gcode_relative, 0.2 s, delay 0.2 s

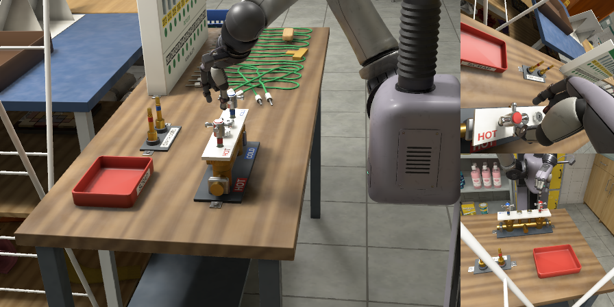R 425 -62 1003, 0 0 -100, 70 -72 0, 24, tips 13 14 104, 13 65 106, 5 36 62, -8 34 56. Base. Camera 168 1147 1495, 17 -88 -44, -99 -16 -6

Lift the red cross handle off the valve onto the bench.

G91 G1 X0.0 Y0.0 Z-0.7 A0.0 B0.0 C0.0 S24.1
